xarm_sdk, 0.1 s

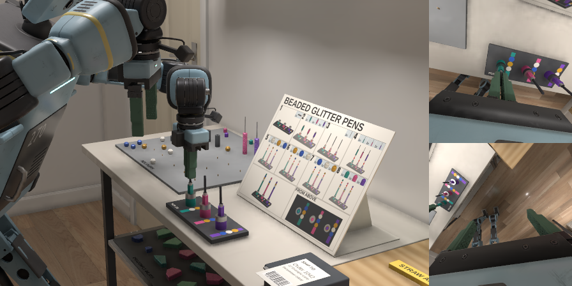R 424 -288 1134, 0 0 -100, 0 -100 0, 110. L 454 70 901, -1 -1 -100, 57 -82 0, 4. Base. Camera 688 -1443 1454, -11 95 -30, 99 11 0
right.set_servo_cartesian([424.3, -288.4, 1133.6, -179.8, -0.1, 0.0])
right.set_gripper_position(850)
left.set_servo_cartesian([454.5, 70.1, 900.7, 179.7, 1.1, 34.9])
left.set_gripper_position(33)
base.move(0.0, 0.0, 0.0)

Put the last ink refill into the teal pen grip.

right.set_servo_cartesian([424.4, -288.4, 1133.5, -179.8, -0.1, 0.0])
left.set_gripper_position(134)
